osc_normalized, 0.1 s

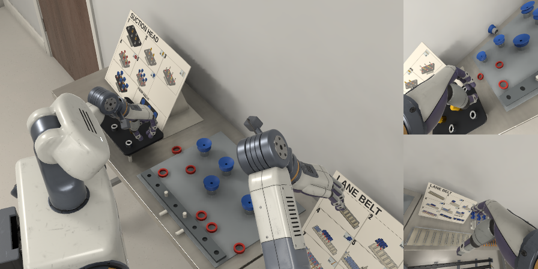R 500 -118 519, 0 0 -100, 100 0 0, 96, tips 15 -12 123, 21 106 124, 4 106 125, -13 107 122, -28 104 102. L 280 571 129, 2 2 -100, -96 -26 -3, 16, tips 15 -31 124, 23 -62 125, 6 -63 125, -10 -40 66, -22 -39 59. Base. Camera 122 -775 1445, 18 69 -70, 96 -28 -3

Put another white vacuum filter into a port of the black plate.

[0.000, 0.000, 0.000, 0.000, 0.000, 0.000, -1.00, 0.000, 0.000, 0.000, 0.000, 0.000, 0.000, 0.000, 0.000, 0.000, 0.000, 0.000, 0.000, 0.000, 0.000, 0.000, 0.018, -0.153, -0.018, 0.004, -0.002, -0.094, 0.66, 0.000, 0.000, 0.000, 0.000, 0.000, 0.000, 0.000, 0.000, 0.000, 0.000, 0.000, 0.000, 0.000, 0.000, 0.000, 0.000, 0.000, 0.000]
